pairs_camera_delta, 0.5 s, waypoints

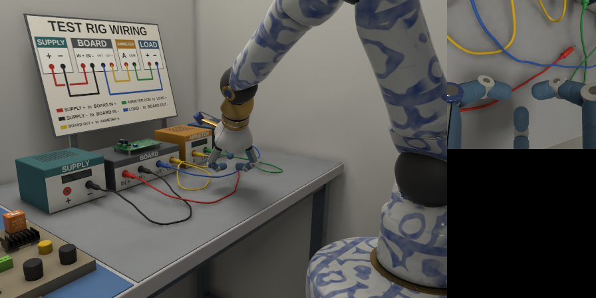R 17 39 921, -5 65 75, 84 -38 38, 26, tips 0 -21 133, 19 11 133, -18 10 133. Base. Camera 323, 0 -97 -25

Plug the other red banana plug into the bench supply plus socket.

position x=+16 y=+17 z=+18 rotation rx=-0.5 ry=+11.1 rz=+2.5 grip=+1 thumb thumb_x=+0 thumb_y=+0 thumb_z=+0 index index_x=-1 index_y=+0 index_z=+0 middle middle_x=+0 middle_y=+0 middle_z=+0
